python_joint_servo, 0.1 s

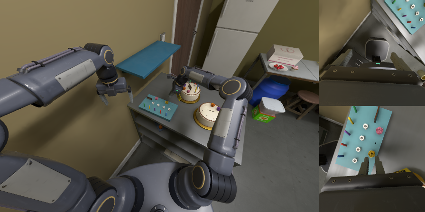R joints 16 51 27 65 -20 64 -70, 620 -173 120, 9 39 -92, 98 -22 0, 17. L joints -28 16 -5 87 -17 86 26, 424 137 309, 0 0 -100, 0 -100 0, 110. Torso joints 535. Base. Camera 49 -11 694, 63 -9 -77, -13 -99 0
right.servo_j([0.283, 0.882, 0.469, 1.131, -0.341, 1.115, -1.217])
right.gripper.move(0.017)
left.servo_j([-0.491, 0.275, -0.088, 1.516, -0.298, 1.497, 0.448])
left.gripper.move(0.110)
torso.move(0.535)
base.move(0.000, 0.000, 0.000)

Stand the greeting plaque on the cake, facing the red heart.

right.servo_j([0.190, 0.935, 0.439, 1.114, -0.328, 1.003, -1.047])
base.move(0.000, 0.000, 0.001)
